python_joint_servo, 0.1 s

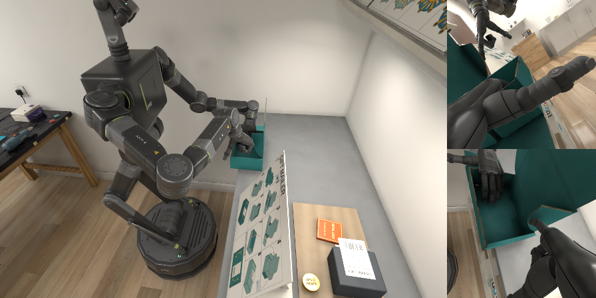R joints 70 33 -81 109 61 -74 35, 413 -53 953, -19 -15 -97, 73 64 -24, 92, tips 15 -16 121, 32 141 99, 5 40 64, -10 37 59, -21 38 55. L joints 25 21 -6 59 86 -97 -95, 421 195 813, -8 -47 -88, 1 88 -48, 60, tips 123 -19 41, 21 -91 126, 3 -96 126, -13 -91 122, -28 -92 108. Torso joints 370. Base. Camera 491 -794 1606, -14 76 -64, 99 15 -4
right.servo_j([1.221, 0.579, -1.413, 1.899, 1.060, -1.287, 0.603])
right.gripper.move(0.092)
right.move_thumb(0.015, -0.016, 0.121)
right.move_index(0.032, 0.141, 0.099)
right.move_middle(0.005, 0.040, 0.064)
right.move_ring(-0.010, 0.037, 0.059)
right.move_little(-0.021, 0.038, 0.055)
left.servo_j([0.435, 0.372, -0.100, 1.035, 1.507, -1.696, -1.662])
left.gripper.move(0.060)
left.move_thumb(0.123, -0.019, 0.041)
left.move_index(0.021, -0.091, 0.126)
left.move_middle(0.003, -0.096, 0.126)
left.move_ring(-0.013, -0.091, 0.122)
left.move_little(-0.028, -0.092, 0.108)
torso.move(0.370)
base.move(0.000, 0.000, 0.000)

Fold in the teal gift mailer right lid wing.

right.servo_j([1.224, 0.468, -1.411, 1.830, 1.001, -1.349, 0.768])
right.gripper.move(0.095)
right.move_index(0.034, 0.148, 0.090)
right.move_middle(0.005, 0.040, 0.065)
right.move_little(-0.020, 0.038, 0.055)
left.servo_j([0.438, 0.367, -0.111, 1.012, 1.493, -1.692, -1.668])
left.gripper.move(0.058)
left.move_index(0.022, -0.090, 0.126)
left.move_middle(0.003, -0.093, 0.127)
left.move_little(-0.027, -0.093, 0.108)
